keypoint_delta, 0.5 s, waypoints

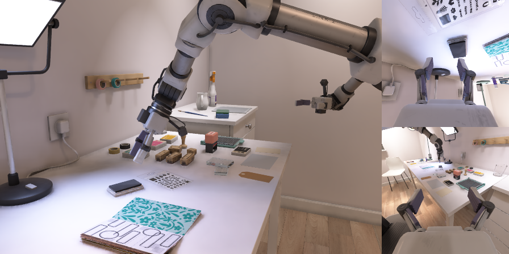R 498 173 1267, -85 0 -53, -53 0 85, 96. L -154 257 808, -46 87 -17, 35 0 -94, 55. Camera 1090, 0 21 98, 100 0 0

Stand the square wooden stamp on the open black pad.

R500500500 L524482541451501572541500577
